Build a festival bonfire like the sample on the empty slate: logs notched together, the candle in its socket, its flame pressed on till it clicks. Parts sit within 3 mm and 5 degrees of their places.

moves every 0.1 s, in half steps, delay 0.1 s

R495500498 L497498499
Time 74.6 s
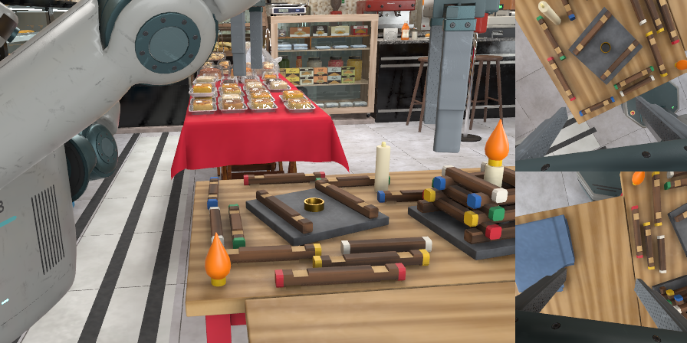C517 R550535390500600500524500597128e474501372 L494530516500600500476500403128e420484552

hold
Re500494496
Re497482488 Le504492505
Re494470483 L496500497e503488507
Re493464481 Le505486511
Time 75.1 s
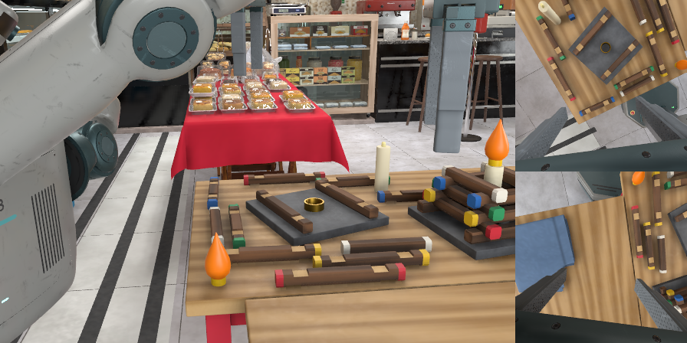C517 R550535390500600500524500597128e473497370 L494530516500600500476500403128e420483553

R496500497e494458478 Le506482513
Re493454477 Le507478514
R497500499e496450478 Le507474514
Re496450478 Le508472516
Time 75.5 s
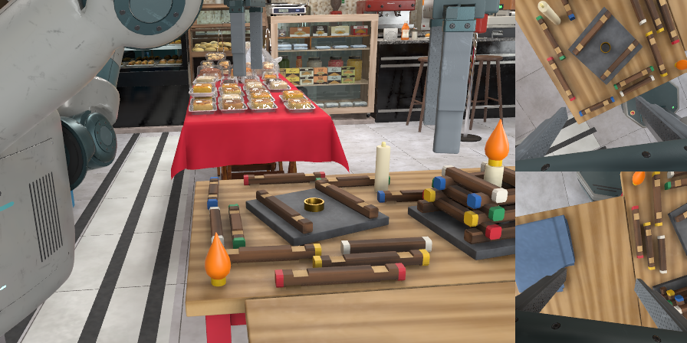C517 R550536390500600500524500597128e471489365 L494530516500600500476500403128e421479555

Re499448478 Le508470516
Re500450480 Le508470518
Re500450482 Le508470518
Re503452483 L497498499e510470517
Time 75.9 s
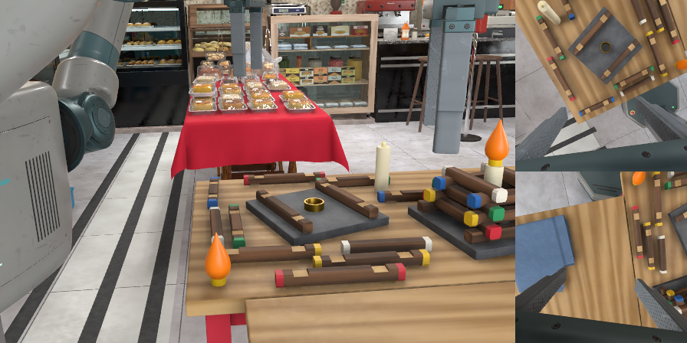C517 R550536390500600500524500597128e470479361 L494530516500600500476500403128e421473558

Re505454487 Le510468517
Re506456489 Le509468515
Re507460490 Le510470513
Re507464490 L497496499e510472513
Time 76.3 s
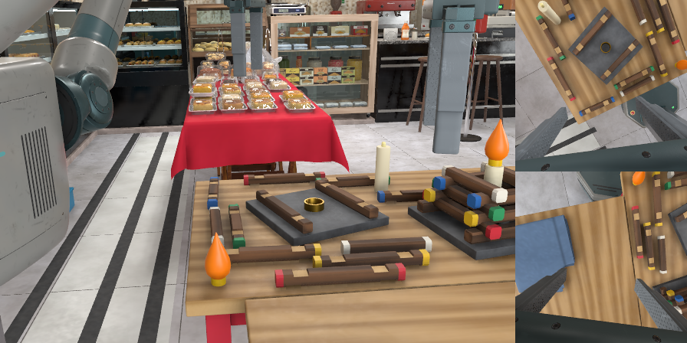C517 R550536390500600500524500597128e471470359 L494530516500600500476500403128e422467561

Re507468492 Le510476513
R496496497e506474495 Le510478511
Re505478497 Le509482509
Re505484497 Le508486507
